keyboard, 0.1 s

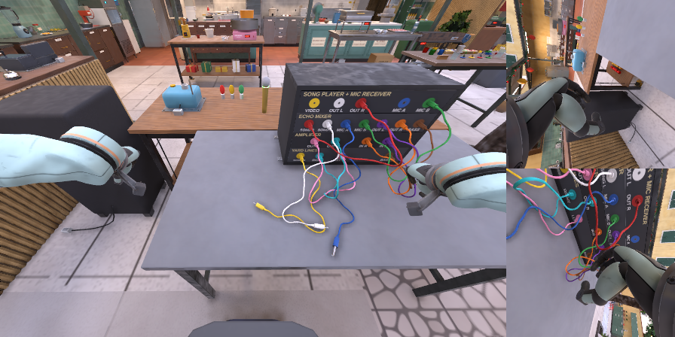R 419 342 263, 53 85 3, 2 -5 100, 14, tips 15 21 90, 14 58 91, 5 36 62. L -331 322 302, -53 85 6, -4 5 -100, 14, tips 15 -21 91, 14 -58 92, 5 -36 62. Base. Head 0 35. Camera 520, 0 71 70, 100 0 0

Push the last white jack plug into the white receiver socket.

R> a22 f10 s2 e1 x1
